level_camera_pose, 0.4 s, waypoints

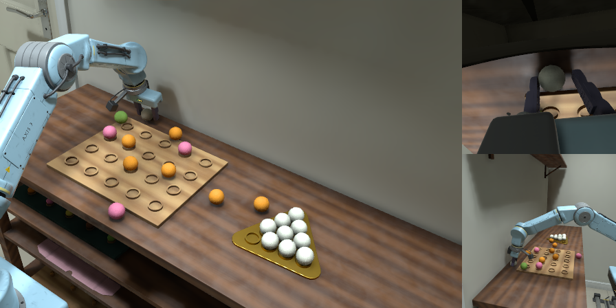R -214 732 1178, 12 97 19, 89 -2 -45, 48. Base. Camera 758, 5 59 80, 100 -8 0
R446683544512597519589498455048 B500500500

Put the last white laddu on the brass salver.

R446683545
